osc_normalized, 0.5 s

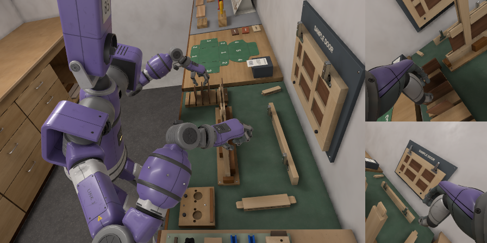R 488 -118 326, 31 21 -93, 83 41 37, 38, tips 15 20 124, 24 73 126, 6 73 125, -10 40 66. L 329 523 120, 0 0 -100, -100 0 0, 28, tips 15 -26 124, 23 -68 125, 6 -69 125, -10 -40 66. Base. Camera 464 -635 908, -18 72 -67, 98 7 -19

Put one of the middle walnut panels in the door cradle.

[0.000, 0.000, 0.000, 0.000, 0.000, 0.000, 0.22, 0.000, 0.000, 0.000, 0.000, 0.000, 0.000, 0.000, 0.000, 0.000, 0.000, 0.000, 0.000, 0.001, -0.002, -0.081, -0.006, 0.004, 0.007, 0.60, -0.001, -0.036, -0.003, 0.000, 0.026, 0.000, 0.000, 0.032, 0.000, 0.000, 0.000, 0.000, 0.000, 0.000, 0.000]
